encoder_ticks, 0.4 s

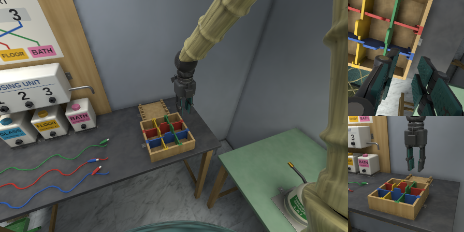R joints 146 7 14 110 -21 -40 13, 691 -146 985, -1 0 -100, 21 -98 0, 31. Torso joints 605. Camera 133 -13 1460, 73 -11 -67, -15 -99 0
3714,2122,2208,3305,1812,1592,2191,31,605

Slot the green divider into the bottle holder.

done
